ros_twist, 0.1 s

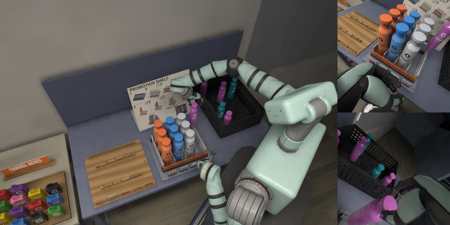R 478 -212 285, -1 -1 -100, -72 -70 1, 27, tips 13 19 104, 20 59 105, 4 59 105. L 235 14 238, -17 -78 -61, -80 -26 55, 13, tips 13 -27 104, 20 -52 106, 6 -52 105. Base. Camera 48 576 1348, 38 -49 -79, -80 -60 -1

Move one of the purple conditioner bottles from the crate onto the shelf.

right_twist: {linear: {x: 0.022, y: 0.046, z: -0.064}, angular: {x: 0.02, y: -0.02, z: -0.04}}
right_gripper: {position: 0.012}
right_thumb: {thumb_x: 0.000, thumb_y: 0.000, thumb_z: 0.000}
right_index: {index_x: 0.000, index_y: 0.000, index_z: 0.000}
right_middle: {middle_x: 0.000, middle_y: 0.000, middle_z: 0.000}
left_twist: {linear: {x: -0.001, y: 0.005, z: 0.000}, angular: {x: 0.00, y: 0.00, z: 0.00}}
left_gripper: {position: 0.012}
left_thumb: {thumb_x: 0.000, thumb_y: 0.000, thumb_z: 0.000}
left_index: {index_x: 0.000, index_y: 0.000, index_z: 0.000}
left_middle: {middle_x: 0.000, middle_y: 0.000, middle_z: 0.000}
cmd_vel: {linear: {x: 0.000, y: 0.000}, angular: {z: 0.00}}
